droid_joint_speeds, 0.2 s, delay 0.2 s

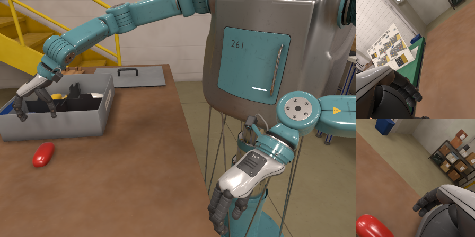R joints 68 56 -77 77 44 -60 68, 577 -458 143, 0 0 -100, 82 -57 0, 73, tips 15 2 124, 21 90 126, 4 91 125. L joints 59 53 -84 119 18 -62 73, 472 191 132, 14 -2 -99, -98 14 -14, 30, tips 15 -24 124, 21 -69 125, 4 -69 125. Torso joints 397. Base. Camera 758 344 510, -62 -62 -48, -70 71 0

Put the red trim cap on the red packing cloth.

[-0.18, -0.24, -0.01, -0.40, -0.12, 0.27, 0.03, 0.24, 0.000, 0.000, 0.000, 0.000, 0.000, 0.000, 0.000, 0.000, 0.000, 0.00, 0.00, 0.00, 0.00, 0.00, 0.00, 0.00, 0.69, 0.000, 0.000, 0.000, 0.000, 0.000, 0.000, 0.000, 0.000, 0.000, 0.000, 0.000, 0.000, 0.00]
